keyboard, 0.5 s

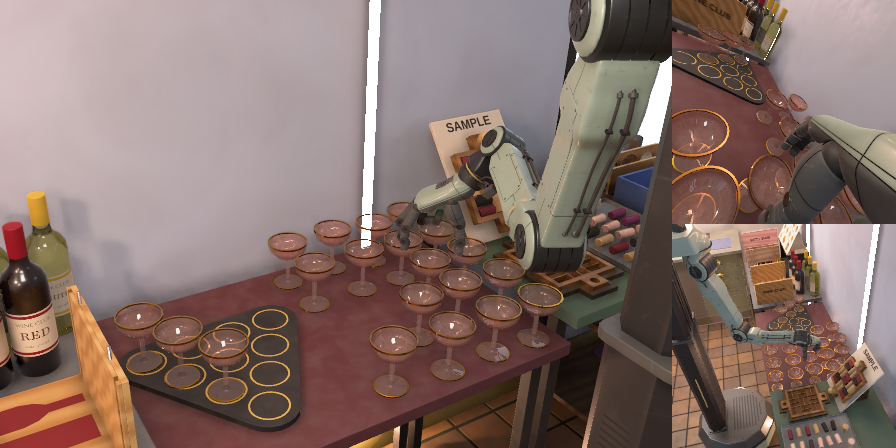R 219 758 1416, 0 100 -1, -97 0 25, 95, tips 19 -1 149, 31 113 150, 8 113 150, -13 48 79. Base. Camera 1638, 1 45 89, 100 -2 0

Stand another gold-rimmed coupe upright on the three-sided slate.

> f24 w1 x5 thumb 0 3 0 index 0 -2 0 middle 0 -2 0
